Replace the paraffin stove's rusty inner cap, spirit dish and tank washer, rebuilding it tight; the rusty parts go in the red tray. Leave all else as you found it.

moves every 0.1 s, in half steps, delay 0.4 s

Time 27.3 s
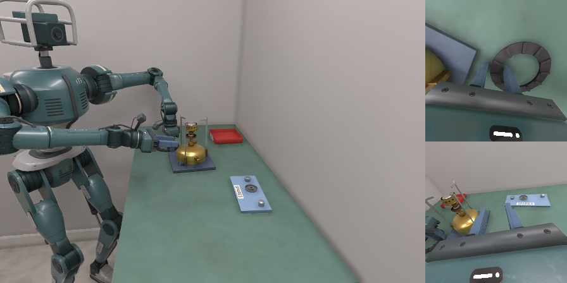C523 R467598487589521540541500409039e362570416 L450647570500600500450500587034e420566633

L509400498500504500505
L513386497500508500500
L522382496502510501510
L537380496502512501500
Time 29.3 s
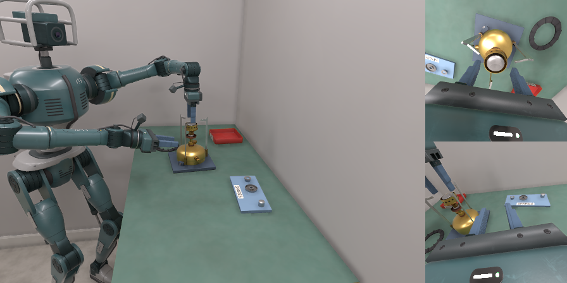C523 R467598487589521540541500409039e362570416 L477596540500600501474499597066e438548603

L500514500
L500526500
L500528500
L500522500
L500512500
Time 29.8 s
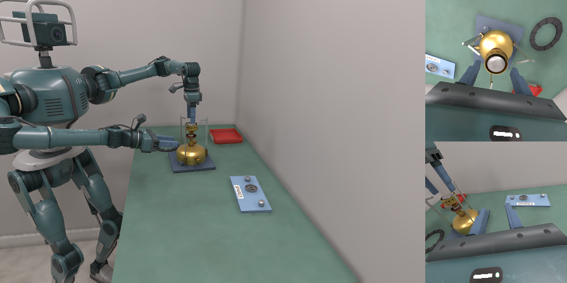C523 R467598487589521540541500409039e362570416 L477596540501600500474500597066e438548603

L500504500500500500460
L500500500500500500460
L500500500500500500460
L500500500500500500460
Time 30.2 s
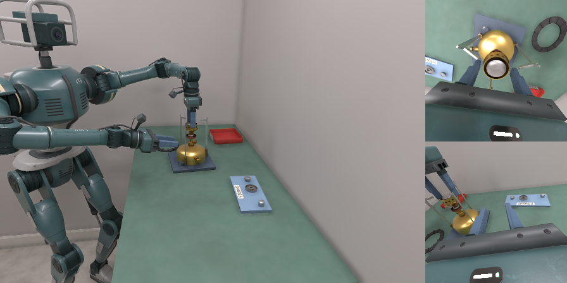C523 R467598487589521540541500409039e362570416 L477602540501600500474500597066e438550604

L500500500500500500490
L500500500500500500490
L500500500500500500490
hold
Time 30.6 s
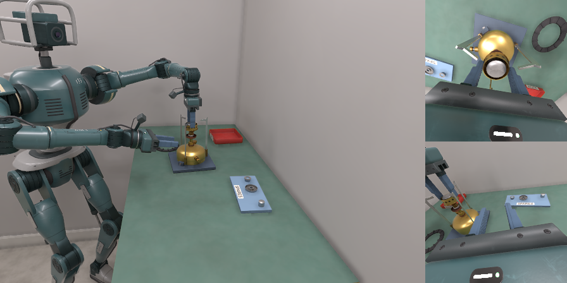C523 R467598487589521540541500409039e362570416 L477602540501600500474500597054e438550604

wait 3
L500486500
L500470500
L498448499
L492436498e493470494
L476448491
L456474486
L436512478
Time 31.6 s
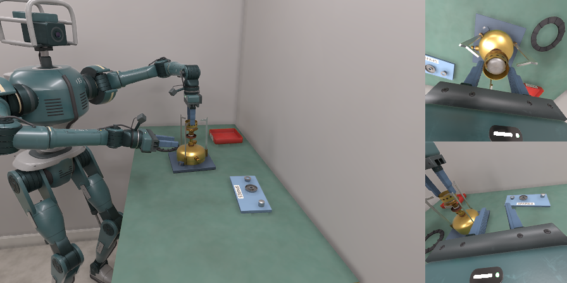C523 R467598487589521540541500409039e362570416 L477598540501600500474500597054e438549604

L418542473
L411568471
L413578469
L417588471
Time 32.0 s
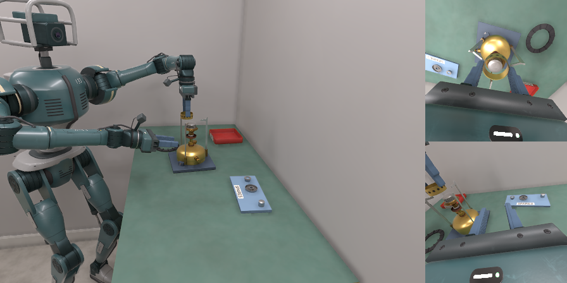C523 R467598487589521540541500409039e362570416 L471589537501600500474500597054e437545603

L422594474e511518484
L434602477
L443606480
L454610485
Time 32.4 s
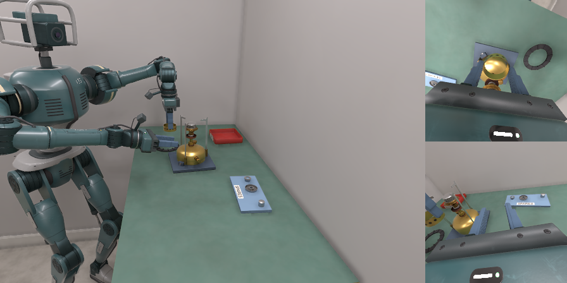C523 R467598487589521540541500409039e362570416 L453604531501600500474500597054e437548605

L464602488
L477580492
L487556496
L496534499
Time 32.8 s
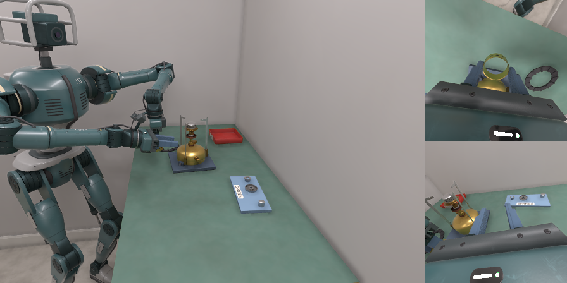C523 R467598487589521540541500409039e362570416 L439626526501600500474500597054e440554600

L500518500e502502494
L500508500
hold
hold
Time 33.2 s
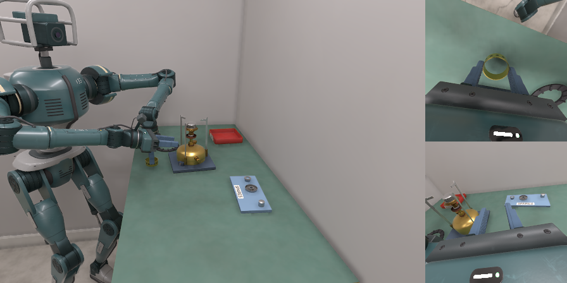C523 R467598487589521540541500409039e362570416 L434641525500600500474500597054e443562595

hold
L500502500
L500506500
L500510500
L500512500
L500512500
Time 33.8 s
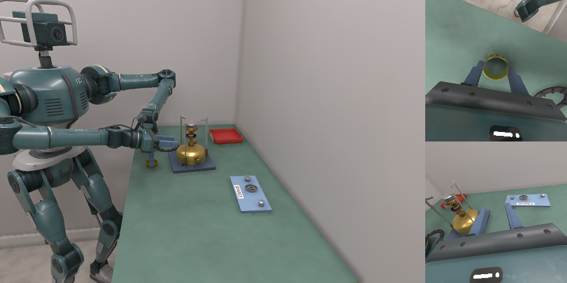C523 R467598487589521540541500409039e362570416 L434643525501600500474500597054e443562594

L500500500
hold
hold
hold
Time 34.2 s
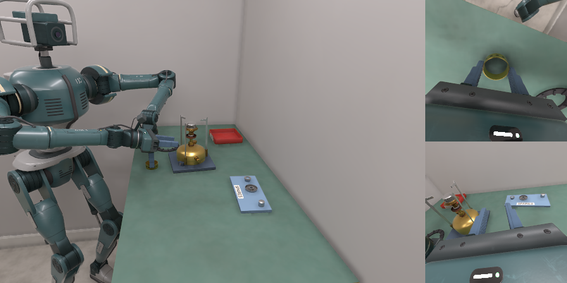C523 R467598487589521540541500409039e362570416 L434644525501600500474500597054e443563594

hold
hold
L500500500500500500511
hold
hold
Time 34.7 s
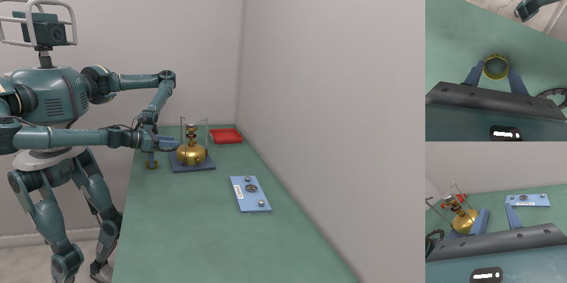C523 R467598487589521540541500409039e362570416 L434644525501600500474500597054e443563594

hold
L502496501
L502482501
L508462502
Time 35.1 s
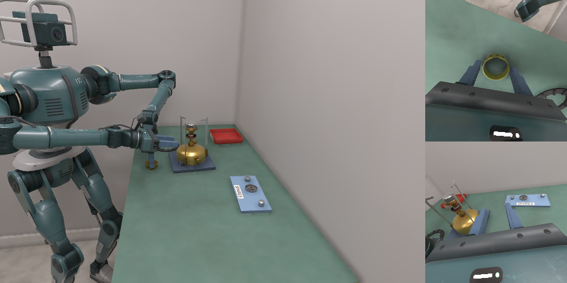C523 R467598487589521540541500409039e362570416 L434644525501600500474500597065e443563594

L523438508
L538420513
L551406518
L559398521500500500495
L562394522e484464529
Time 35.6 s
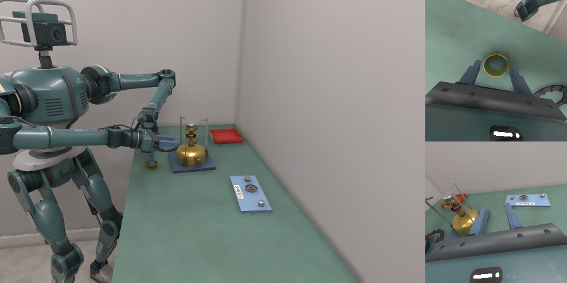C523 R467598487589521540541500409039e362570416 L435640525501600500474500597065e443561595

L563396520500500500493e485460517
L561398519
L564398522502500501497
L568402523
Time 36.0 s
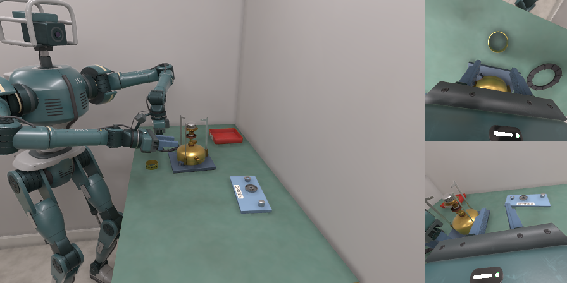C523 R467598487589521540541500409039e362570416 L445621528501600500474500597063e440555603

L568412523500500500500
L566434523
L561464521
L548508515
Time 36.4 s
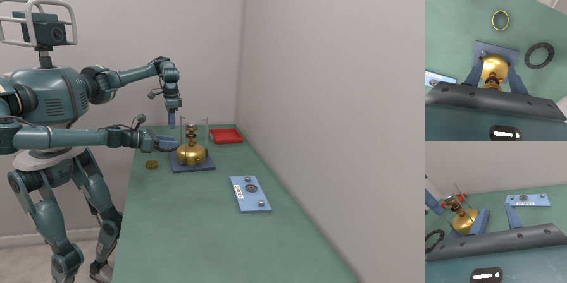C523 R467598487589521540541500409039e362570416 L459599533500600500474500597053e437547605

L535544510
L521572506e505522505
L509578505e504522507
L502562501
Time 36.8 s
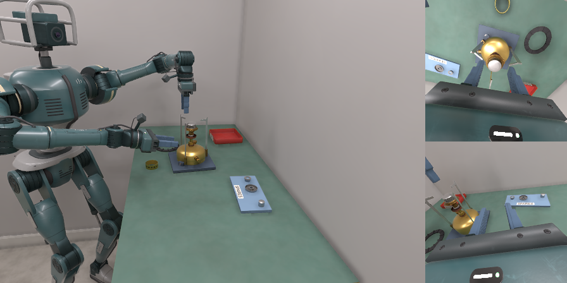C523 R467598487589521540541500409039e362570416 L472585538500600500474500597053e437544603

L500540500
L500518500
L500506500500500500460
L500500500500500500460
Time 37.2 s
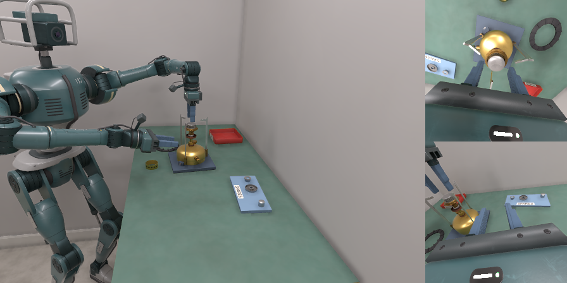C523 R467598487589521540541500409039e362570416 L477597540500600500474500597053e438548603

L500500500500500500460
L500498500500500500460
L500498500500500500490
L500500500500500500490
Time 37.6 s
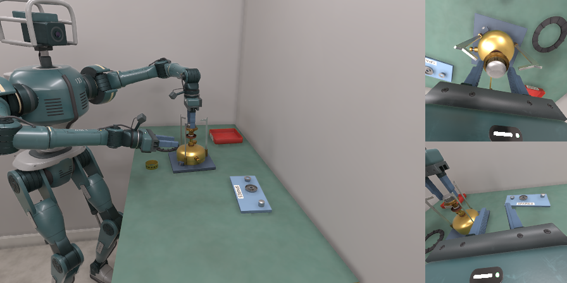C523 R467598487589521540541500409039e362570416 L478603540500600500474500597053e438550604

L500500500500500500490
hold
hold
hold
